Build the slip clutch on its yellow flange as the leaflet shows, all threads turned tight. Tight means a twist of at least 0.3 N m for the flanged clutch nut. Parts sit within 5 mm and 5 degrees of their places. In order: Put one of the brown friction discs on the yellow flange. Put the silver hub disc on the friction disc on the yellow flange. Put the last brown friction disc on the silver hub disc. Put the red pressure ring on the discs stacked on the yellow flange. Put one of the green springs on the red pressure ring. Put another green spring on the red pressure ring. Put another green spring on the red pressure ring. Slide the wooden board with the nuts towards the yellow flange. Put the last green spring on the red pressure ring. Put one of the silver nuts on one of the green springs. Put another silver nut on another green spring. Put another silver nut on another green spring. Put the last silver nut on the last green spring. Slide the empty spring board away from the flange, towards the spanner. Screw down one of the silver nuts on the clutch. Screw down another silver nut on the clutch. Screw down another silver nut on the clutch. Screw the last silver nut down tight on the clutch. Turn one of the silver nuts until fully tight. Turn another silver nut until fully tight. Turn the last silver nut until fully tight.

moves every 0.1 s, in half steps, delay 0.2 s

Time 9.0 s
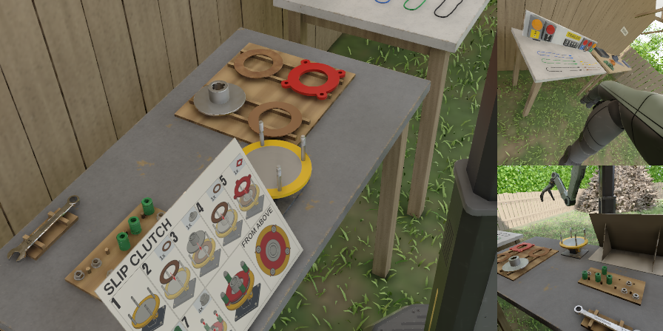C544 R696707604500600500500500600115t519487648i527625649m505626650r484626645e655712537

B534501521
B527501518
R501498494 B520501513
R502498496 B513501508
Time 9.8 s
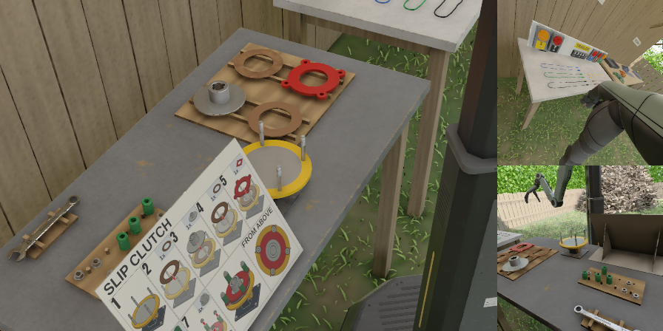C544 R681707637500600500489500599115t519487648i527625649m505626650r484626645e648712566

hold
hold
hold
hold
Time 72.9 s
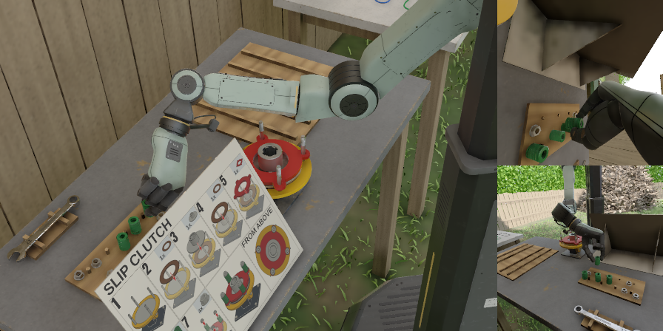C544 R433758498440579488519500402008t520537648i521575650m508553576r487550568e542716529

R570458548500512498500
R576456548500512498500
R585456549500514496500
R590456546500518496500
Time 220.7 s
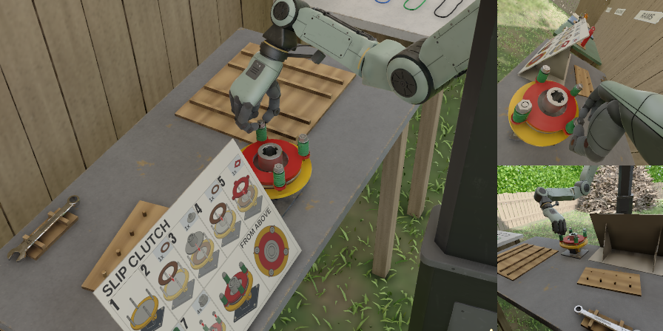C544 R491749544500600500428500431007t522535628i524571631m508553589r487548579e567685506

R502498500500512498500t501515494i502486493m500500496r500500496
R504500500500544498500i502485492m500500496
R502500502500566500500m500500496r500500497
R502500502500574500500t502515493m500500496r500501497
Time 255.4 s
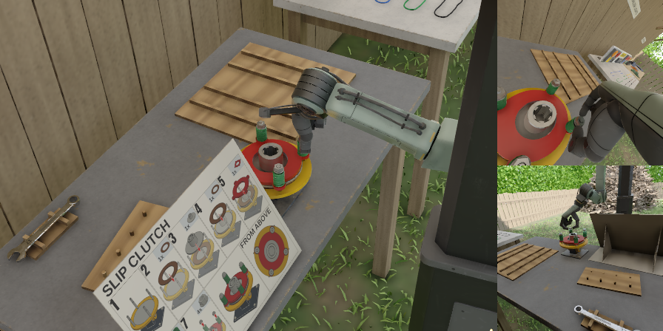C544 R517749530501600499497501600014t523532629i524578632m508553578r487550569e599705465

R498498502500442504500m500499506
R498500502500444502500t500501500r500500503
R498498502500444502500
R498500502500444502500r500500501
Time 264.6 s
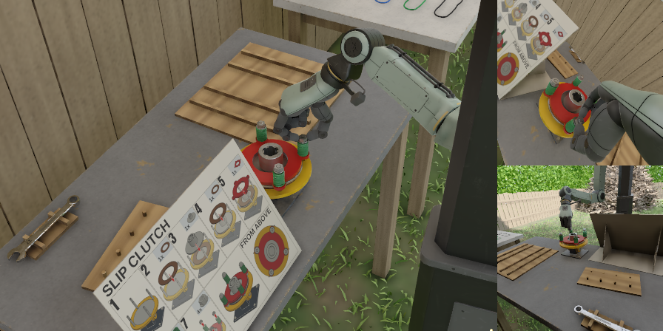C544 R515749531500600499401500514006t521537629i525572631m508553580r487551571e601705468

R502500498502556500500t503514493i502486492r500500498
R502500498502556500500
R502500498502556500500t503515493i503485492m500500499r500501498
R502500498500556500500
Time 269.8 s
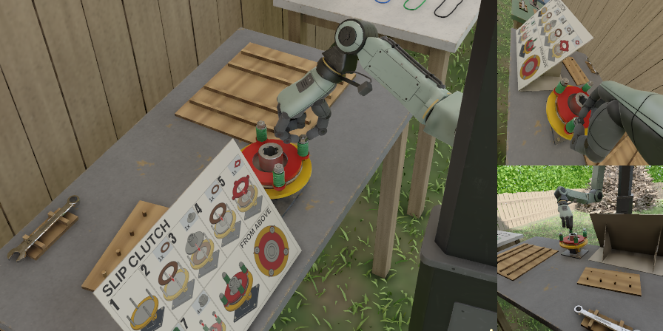C544 R515749531500600499401500487006t522537629i524572631m508552582r487550573e597704474

R504502498500562502500
R502502498500558500500t502511495i502489494m500500498r500501498
R502502498502556500500
R502502498502556500500t502512495i502488494m500501498r500500498
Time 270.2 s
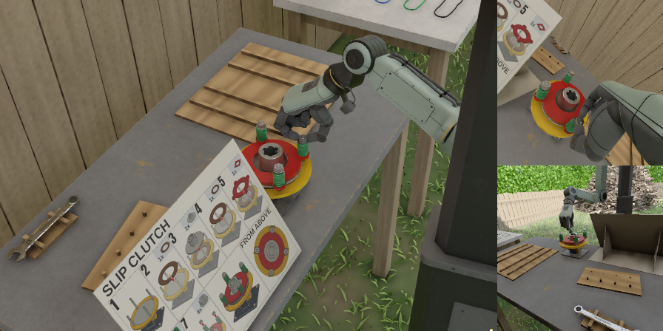C544 R516750531500600499407500537006t522537629i524572631m508553580r487550572e605705464

R502502498500556500500
R502502498500556500500t502513494i503487493
R502502498502556500500
R502502498502556500500t502515493i503486492m500500499r499501499
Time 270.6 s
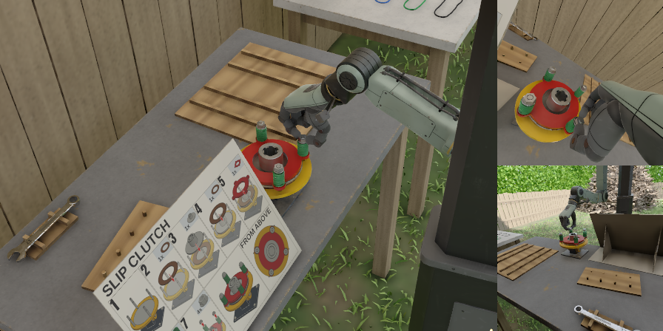C544 R516750531500600499430500572007t522537629i524572631m508554578r487551570e608705461

R500502496500558500500
R500502496500562500500
R500502496500564500500
R500502496500568498500i501485492m500500499r500500499
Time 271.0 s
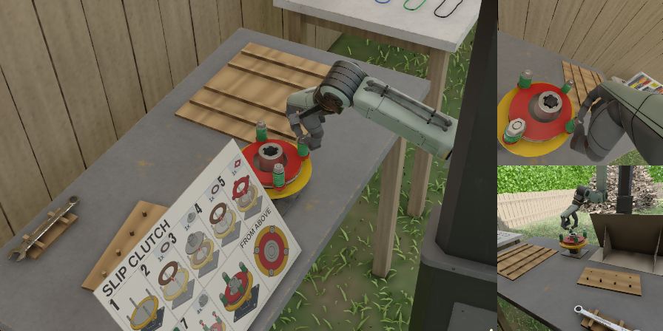C544 R517750531499600500467500594007t521537629i526572631m508554577r486551569e605705462

R500502496500576498500
R498502496500580498500t503514493
R498502498500572498500t501507497i500493497
R498502498500558500500t499500500i501500500m500500501r500500501
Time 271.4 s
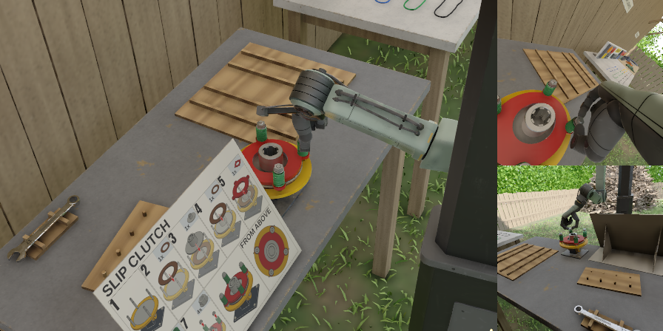C544 R517750530499600500519500598007t522537629i526572631m508554576r486552568e594704466

R498500498500536500500t500499500i501501500
hold
R500500500500504498500t501498500i500502500
Rt500498500
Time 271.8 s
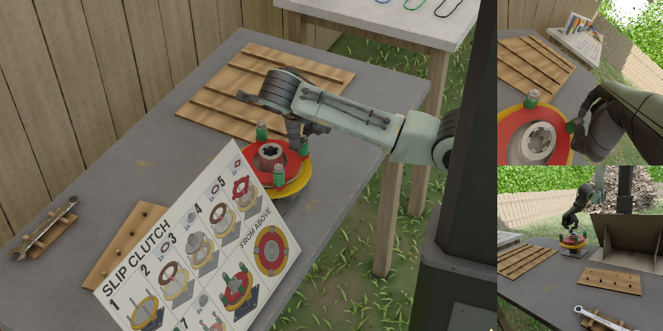C544 R517750530499600501558500581007t521537629i526572631m508554577r486551568e582702470

Rt500496500i499504500
Rt500498500i498505500m500499505r500498504
R500500500500496500500t501500500m500500507r501497507
R500500500500488500500i498502500m500500507r501497508
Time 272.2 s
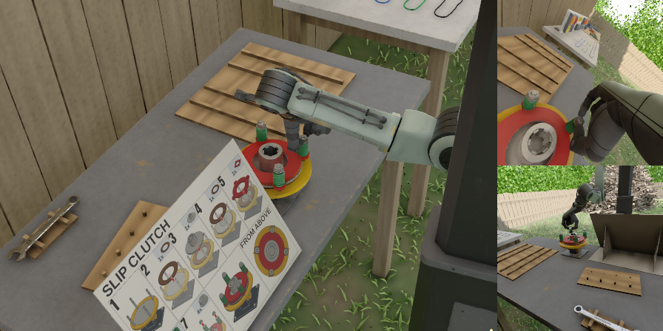C544 R517750530500600501560499580011t521534629i526575631m508554577r486552569e581701471

R500500502500470500500m500500507r500499506
R500500502500442502500i499500499m500499505r500500504
R502500502500422502500m500499504
R502500502500418500500r500500502
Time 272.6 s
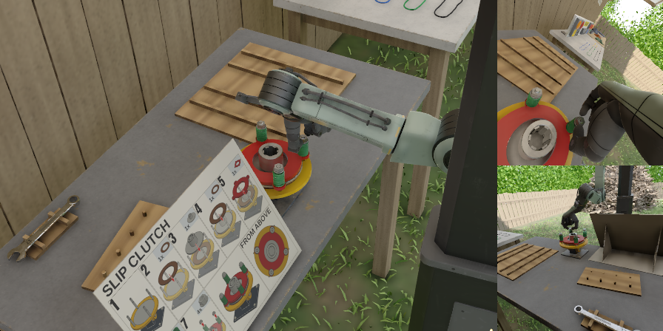C544 R517750530501600500550499587012t522534629i524578631m508553585r487548577e584702470

R500500502500422500500
R498500502500430502500
R498500502500436502500
R498500502500440502500
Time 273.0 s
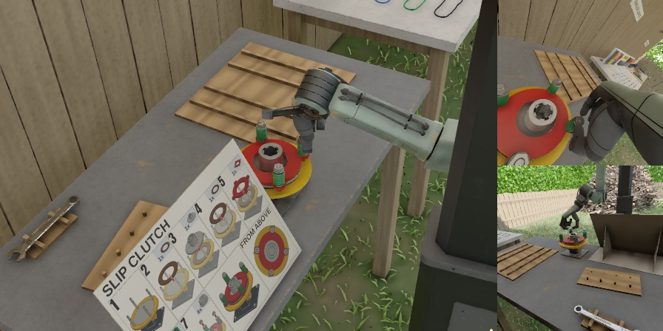C544 R517750530501600500493500600012t522534629i523578630m508552589r486548580e600705464

R498498502500442502500
R500500502500444502500
R498500502500444502500
R498500500500446502500
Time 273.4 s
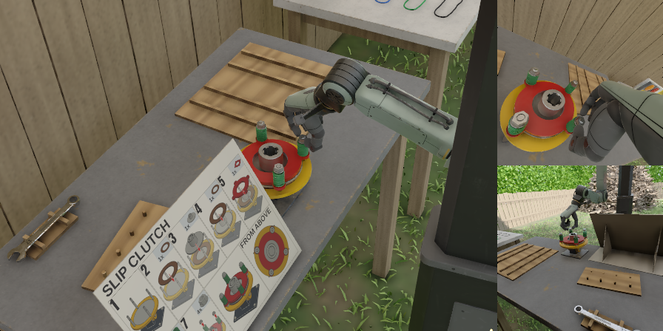C544 R516750531501600500448501585012t522534629i523578630m508552589r486548580e607705461

R498500500500446502500t500504500i500496500
R498500500500446500500t500505500
R500500500498446500500i501495500
R498500502498444500500t500498500i501495500
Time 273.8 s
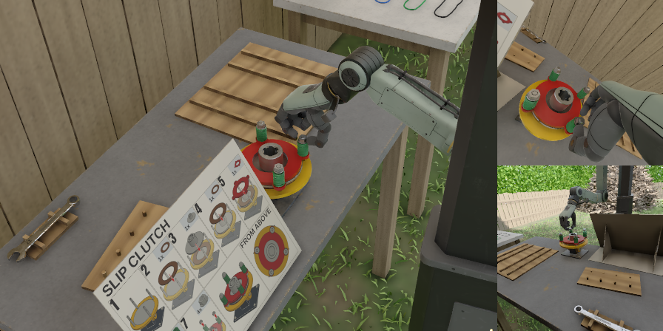C544 R516750531500600500417500556011t522535629i523578630m508552589r486548580e607705461

R498500502500438500500
R496500500500434500500t500501498i500498499r500500499
R498500498498438500500t501508496i501493496m500500497r500500497
R500500500498446500500t501515494i502488493m500500496r500500496
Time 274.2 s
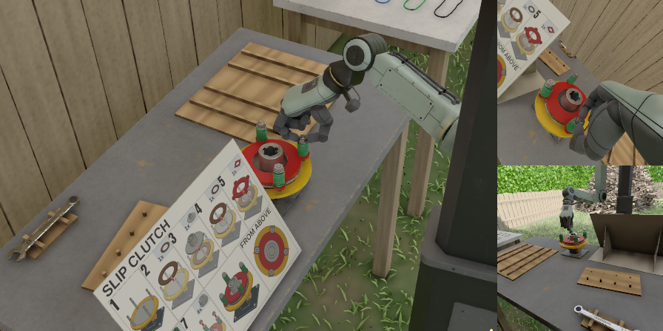C544 R516750531500600500401500515008t522536629i524573631m508552589r486548580e602705467

R500500500500462500500i502487493
R500500500500492498500t501515494i503486493m500500496r500500497
R500500500500522498500m500500496r500500497
R502500502500550500500i502487493m500500496r500500497
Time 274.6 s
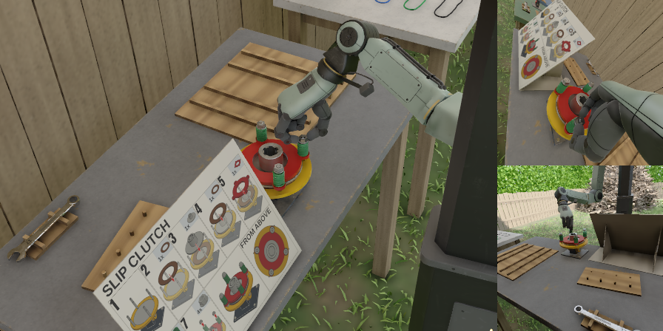C544 R515750531499600500403499476006t523537629i524572630m508552586r486548576e596703475

R502500502500566500500t501512495i501490495m500500496r500501497
R502500502500568500500t502513494i502488494m500500496r500501497
R502502502500562500500t501514493i502487493r500501497
R502502500500558500500t502515492i503486492m500501497r500501497
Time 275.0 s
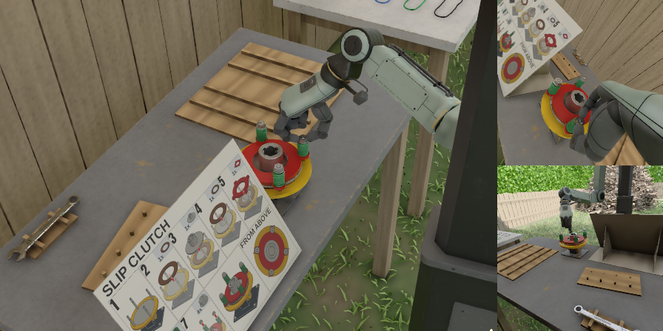C544 R515750531500600500400500508006t522537629i524572631m508552581r486549573e601705469

R504502500500556500500r500501497
R504502500502554500500m500501498r500501498
R502500500502554500500
R502500500500556500500
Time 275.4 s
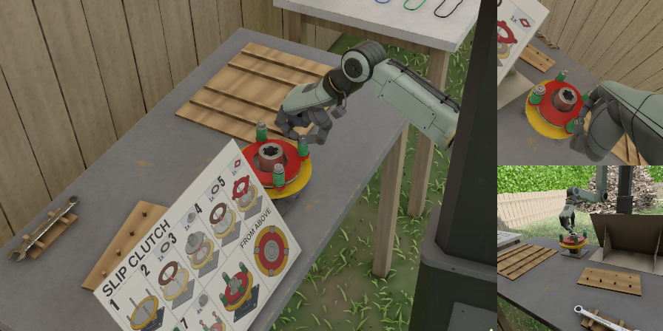C544 R516750531500600499414500551007t522537629i525572631m508553577r486550569e606705462

R502502500500556500500
R502502498500556500500
R502500498500556500500
R502502498498558500500
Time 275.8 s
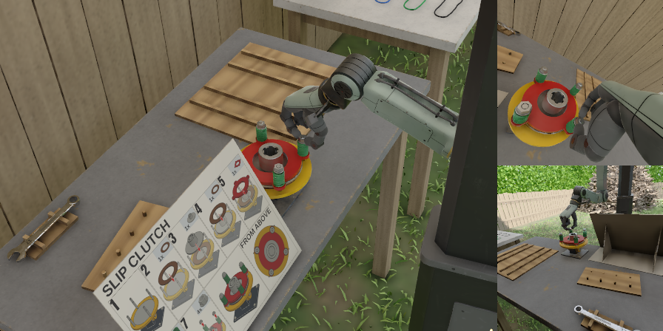C544 R516750531500600500443500582007t522537629i525572631m508554576r486551568e608705460

R502502498498564500500
R502502498500568500500
R502502498500572498500
R502502498498578498500
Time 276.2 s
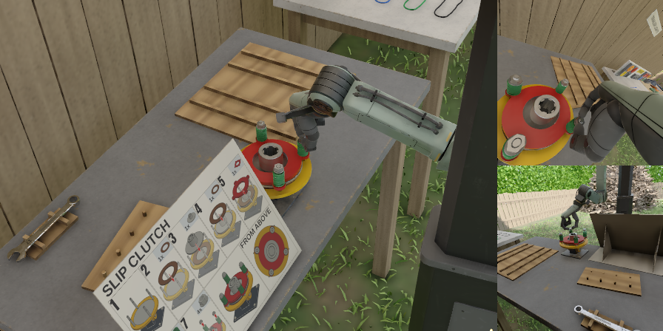C544 R517750530499600500486500599007t522537629i525572631m508554576r486551568e602705463

R502502498498576500500t501510496i501491496r500501500
R502500498500564500500t500502499i500498499r500501500
R500500498500542498500t500499500i500501500r500499500
R500500500498510498500r500499500
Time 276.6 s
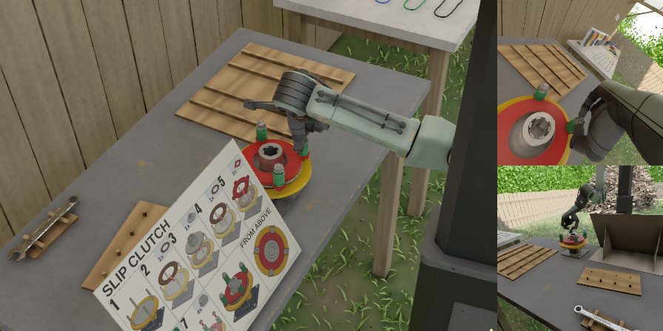C544 R517750530499600500542500591007t522537629i525572631m508554576r486551568e588703468

R502500500498478500500t500498500i500502500
R500500502500446502500i500502500
R500500502500422502500t500497500i499505500m500499503r500499502
R500500502500418500500t500499500m500499507r500499506
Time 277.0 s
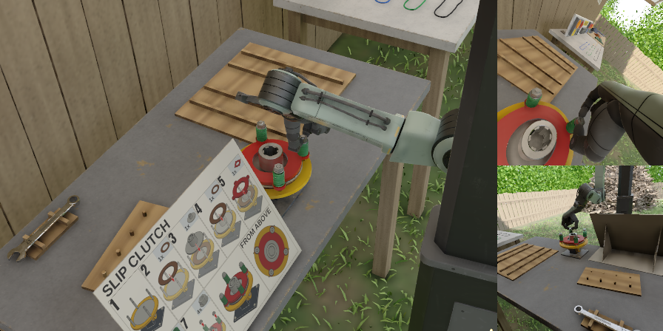C544 R517750530500600500551500586008t522536629i525573631m508554576r486550568e584702470

R500498502500424502500i499503500m500498509r500498509
R498498502500430502500i499501500m500499508
R498500502502434502500m499500506r500499506
R498500502502438502500m499501504r500500503
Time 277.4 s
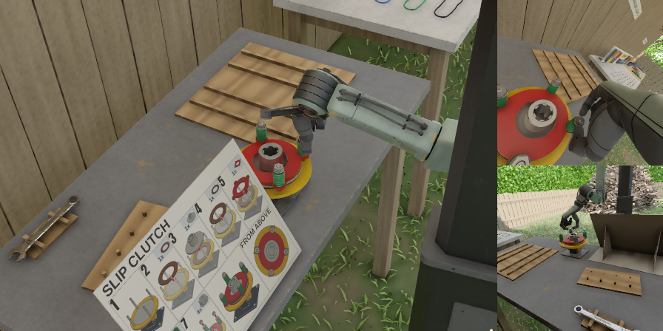C544 R517750530501600499496501600012t522534629i524578631m508552582r486549573e599705464

R498498502500444502500
R498498502500446502500m500501502
R498498502500446502500r500500501
R498500502500446502500
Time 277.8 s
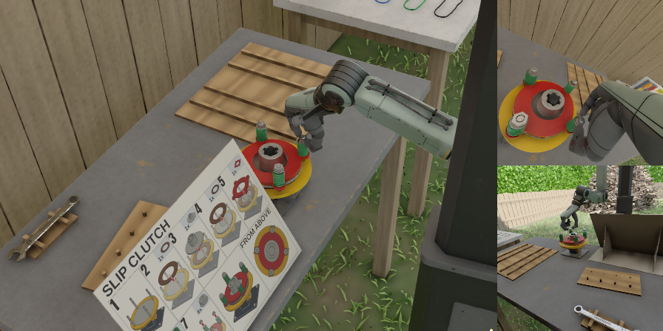C544 R517750531501600500451501587012t522534629i523578631m508552588r486548579e607705461

R498500500500446502500
R498500500500446502500
R498500500498444500500
R498500500498442500500
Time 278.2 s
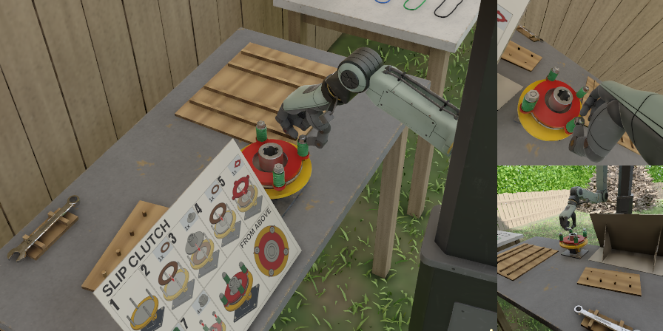C544 R516750531500600500419500559012t522534629i523578631m508553590r486548580e607705461

R498500500500440500500
R498500500500438500500
R498500500500434500500t500504500i500496500
R498500500500426498500t500505500i500495500
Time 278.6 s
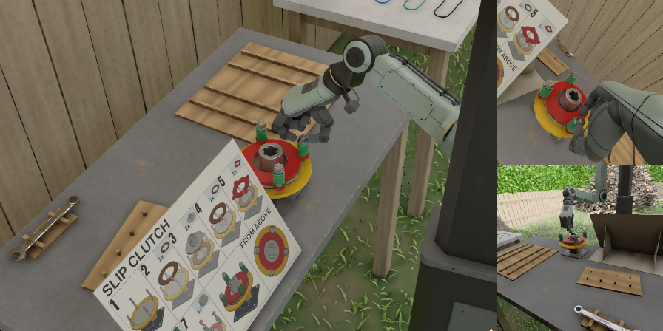C544 R515750531500600500402500519012t522534629i523578631m508553590r486548580e603705466

R498500500500422498500i501495500
R498500498498416498500t500498500i501495500
R498498498498410498500i501495500
R498498498498414498500t500500499i500499499
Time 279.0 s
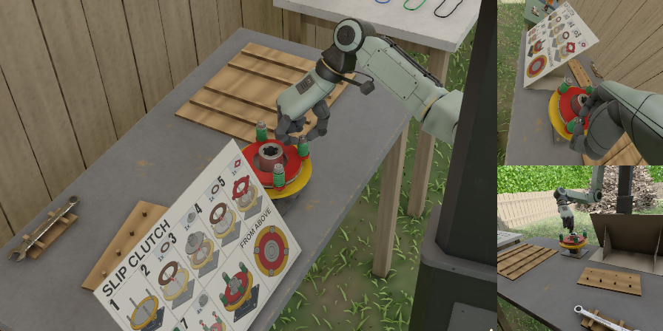C544 R515750530500600501407500464007t523537629i524574631m508553590r486548580e594703478

R500500498500432498500t501507497i501494496m500500497r500500498
R502500498500460498500t501512495i502490494m500500496r500500496
R502498498500492498500t501514494i502487493
R502500500500526498500m500500496r500500496
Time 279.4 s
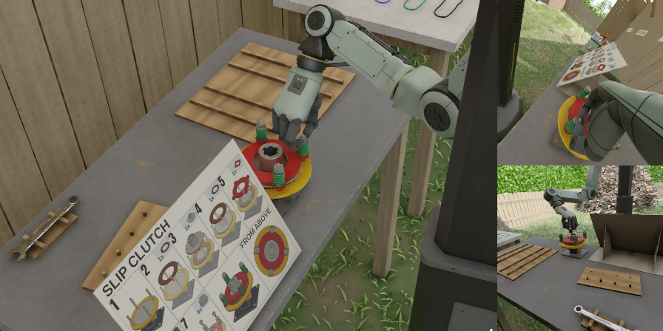C544 R515750530499600500444500417007t523537628i524572631m508553589r486548580e582697492

R502500502500562500500t501515493i502485492m500500496r500500497
R502500502500584500500t501514494i503486493m500500496r500500497
R504500502500590500500t501515493i503485492m500500496r500501497
R504500502500586500500m500500496r500501497
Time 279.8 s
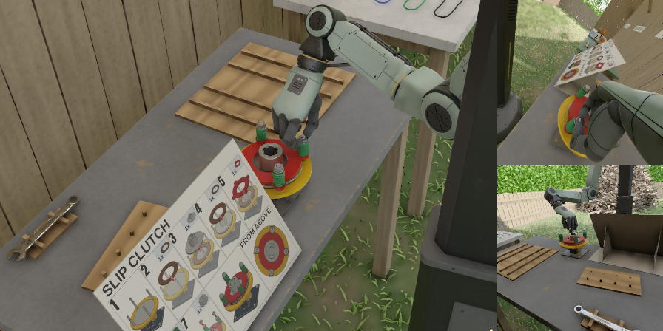C544 R515750530500600500431500428007t523537629i524572631m508553584r486548574e585699489

R504500500500582500500r500501497
R504500500502576502500m500500497r500501497
R504500500502570502500
R504500500500568500500m500501497r500501498
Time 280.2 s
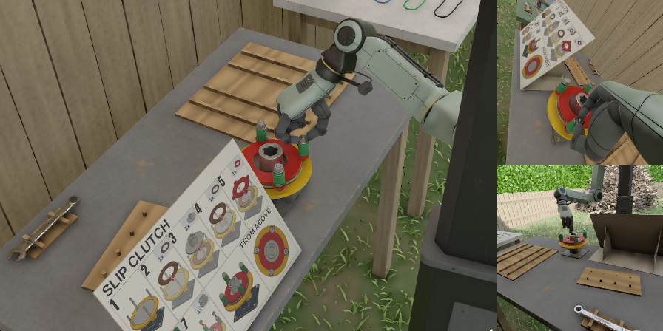C544 R515750531501600499401501484006t522537629i524572631m508553579r486549571e597704474

R502500500500562500500
R502500500502558500500r500502499
R502500498502556500500
R502500498502556502500
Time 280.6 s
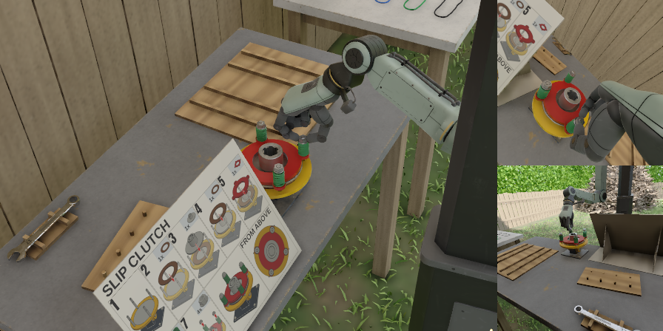C544 R516750531500600499406501534007t522537629i524572631m508554576r486550568e604705464

R502500498500554500500
R502500498500554500500
R502500498502556500500
R502500498502556500500
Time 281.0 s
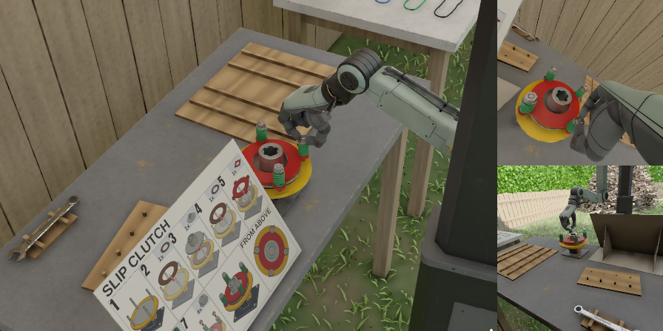C544 R516750531500600499429500570007t522537629i524572631m508554575r486552568e608705460

R502500498500558500500
R502500498500560500500
R502500498500562498500
R502500498500566498500
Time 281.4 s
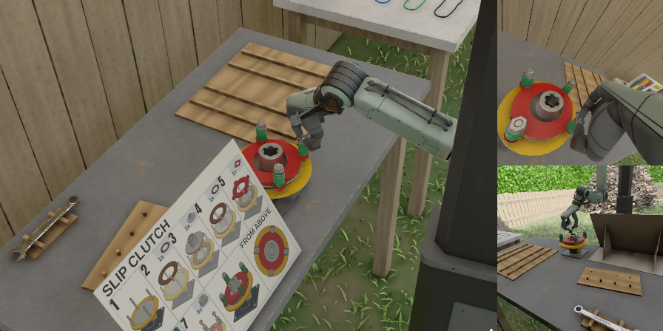C544 R517750531499600500465500594007t522537629i524572631m508554575r486552568e606705462

R502500498500574500500
R500500496500580500500
R500500496500574498500t501509496i502491496
R500500498498560498500t500501500i500499500
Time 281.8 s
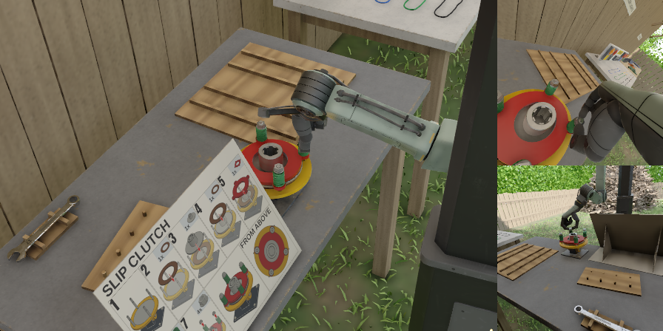C544 R517750530499600500516500599007t522537629i524572631m508554575r486552568e595704466

R500500498498540498500t500499500i500501500
R500500500500518498500
R500500500500504500500t501498500i500502500
Rt500498500
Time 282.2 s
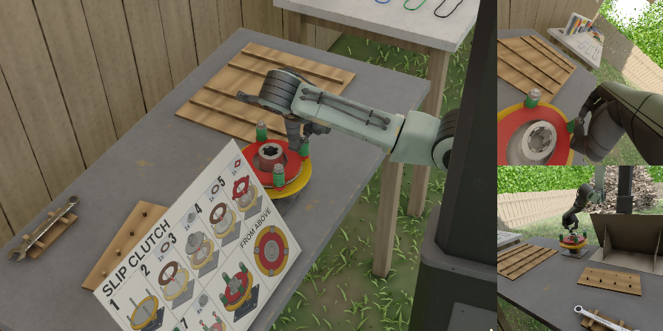C544 R517750530500600500558500581007t522537629i524572631m508554575r486552568e582702470

Rt500496500i499505500m500500501r500500501
Rt500498500m500499506r500498505
R500500500500498500500t500500499m500498509r500499506
R500500500500490500500i500501499m500498509r500499506
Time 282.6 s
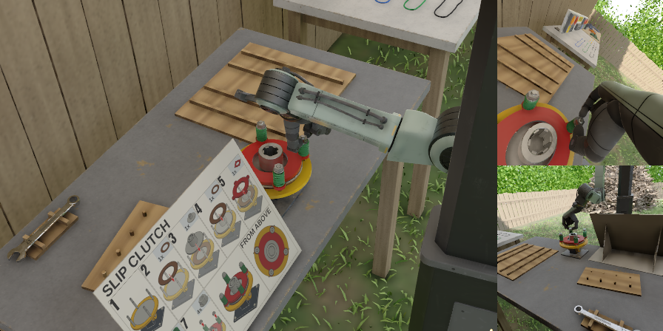C544 R517750530500600500560500580011t522534629i524575631m508554576r486552568e582701471

R500500500500478500500t500501500m500500507r500499506
R500500502500452500500m500501505r500498505
R500500502500426500500r500498504
R502500502500418500500m500500502
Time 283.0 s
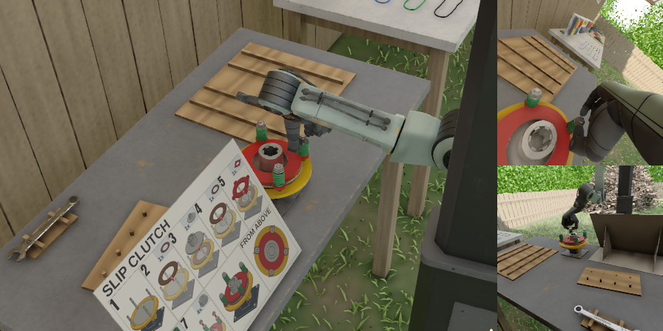C544 R517750530500600500553500585011t522534628i523578630m508552586r486550575e584702470

R502500502500424502500
R500500502500430502500m500500501r500500501
R498500502500432502500
R498500502500438502500
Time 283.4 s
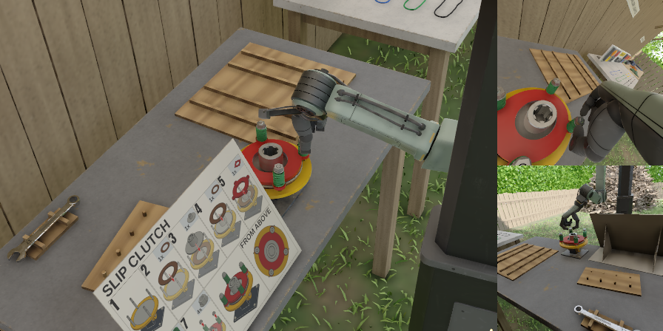C544 R517750530501600500498500600012t522534629i523578630m508552589r486548579e599705465

R498500502500444502500
R498500502500444502500
R498498502500444502500t500502500i500499500
R500498500500446502500t500505500i500495500
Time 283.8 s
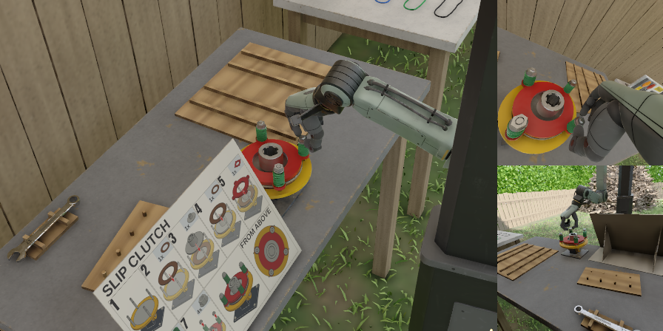C544 R516750531501600500452501588012t522534629i523578630m508552589r486548580e607705461

R500500500500446502500
R498500500500446500500i501495500
R498500502500446500500t500497499i501495500
R498500502500444500500t500499498i500498499
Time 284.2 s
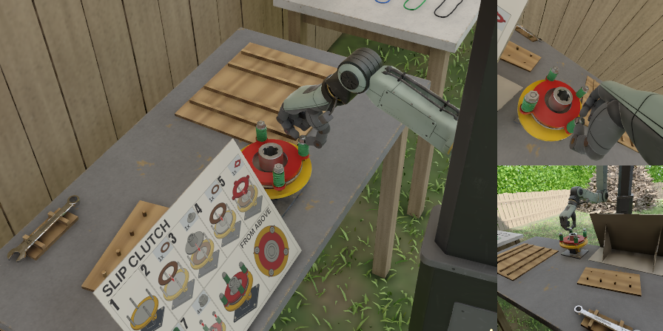C544 R516750531500600500420500560007t522537629i524574630m508552589r486548580e607705461

R498502500498440500500t500506497i501494497m500500497r500500498
R498502500498438500500t501512495i502489494m500500496r500500496
R500500500500440500500t501514495i502487493
R498500500500446500500t501515494i502486493m500500496r500500496
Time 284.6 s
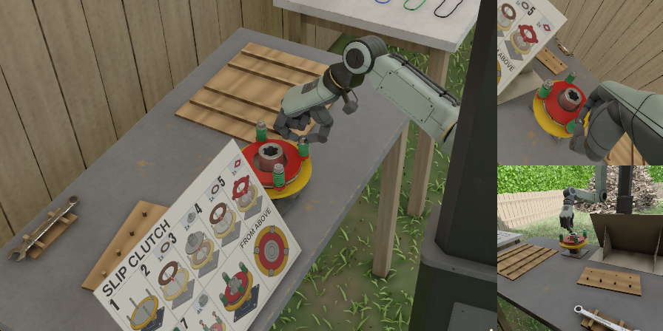C544 R515750531500600500402500521007t522537628i524573630m508553589r486548579e603705466

R498500500500464498500i503485492m500500496r500500497
R500500500498492498500m500500496r500500497
R500500500498522500500m500500496r500501497
R502502502500546500500i503486493m500500496r500501497
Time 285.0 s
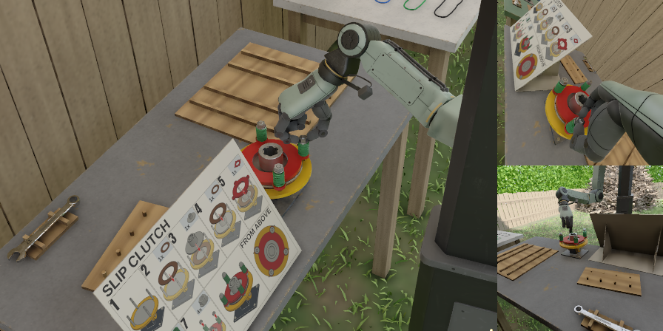C544 R515750531500600500402500482006t523537629i524573631m508553583r486548574e597704474

R502502502500562500500r500501497
R502502500500566500500t502515493i503485492m500500497r500501497
R502502500502562500500m500501497r500501497
R502502500502558500500r500501498
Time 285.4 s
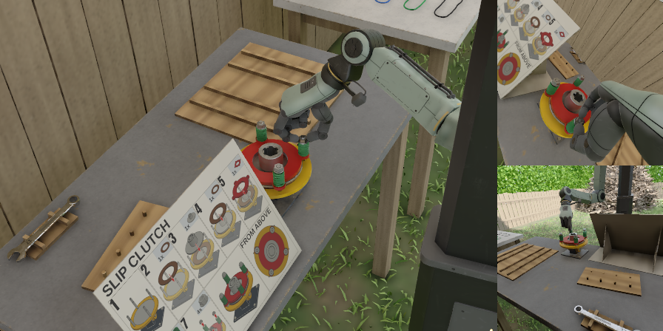C544 R515750531500600499401500512006t522537629i525572631m508553579r486550571e601705468

R502502498500556500500
R502502498500554500500
R502502498500554500500
R502502498500556500500
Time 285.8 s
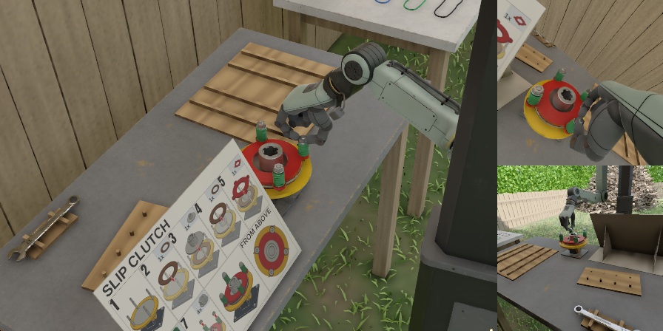C544 R516750531500600500416500555007t522537629i526572631m508554576r486551568e607705461

R502502498500556498500
R502502498500556498500
R502502498500558498500
R502502498500560498500
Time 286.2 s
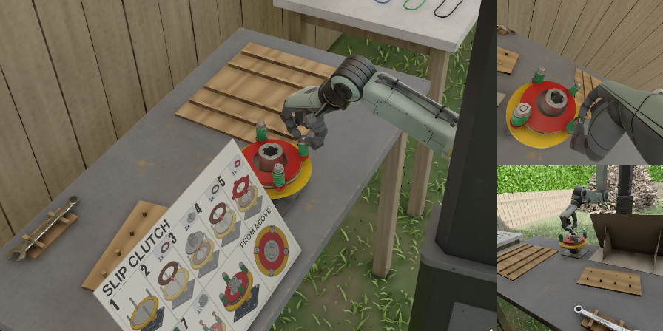C544 R516750531499600500446500584007t523537629i526572631m508554576r486551568e608705461

R502502498500562500500
R500502498500566500500
R500502496500574498500
R500502496500580498500
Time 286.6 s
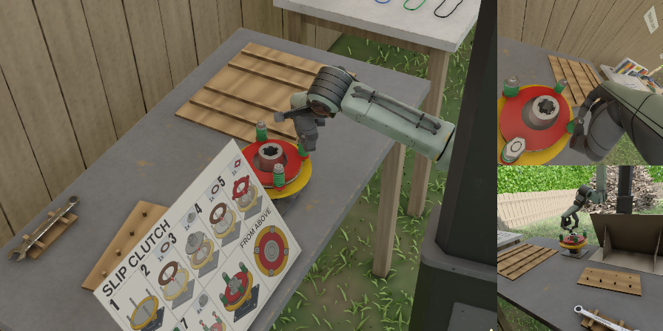C544 R517750530499600500489500599007t523537629i526572631m508554576r486551568e602705463

R500502498498574498500t501508496i500492496
R500502498498560498500t500500501i500499500
R500502498498538498500t500499500i500501500
R500502500498516498500
